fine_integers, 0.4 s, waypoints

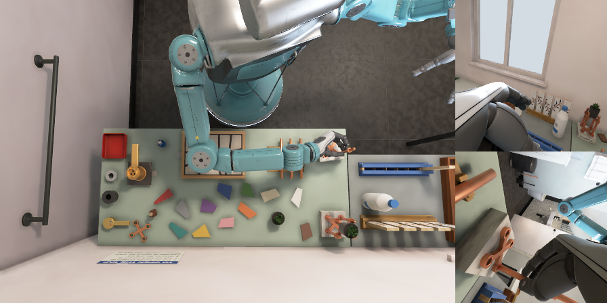R 527 149 94, 61 65 -45, -73 68 0, 4, tips 15 37 124, 21 56 126, 4 57 125. L 440 375 307, 38 -69 -62, -91 -41 -11, 96, tips 15 12 123, 21 -106 124, 4 -106 125. Base. Camera 496 -254 1111, -10 3 -99, 35 94 -1
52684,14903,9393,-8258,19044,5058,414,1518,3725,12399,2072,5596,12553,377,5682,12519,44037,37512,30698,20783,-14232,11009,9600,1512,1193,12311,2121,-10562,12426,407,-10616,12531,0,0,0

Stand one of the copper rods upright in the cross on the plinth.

52687,14905,7472,-8257,19043,5055,0,1531,4530,12149,2029,4908,12315,404,5368,12377,44032,37506,30699,20783,-14232,11008,9600,1510,1192,12311,2122,-10561,12426,407,-10613,12531,-3,-23,-4
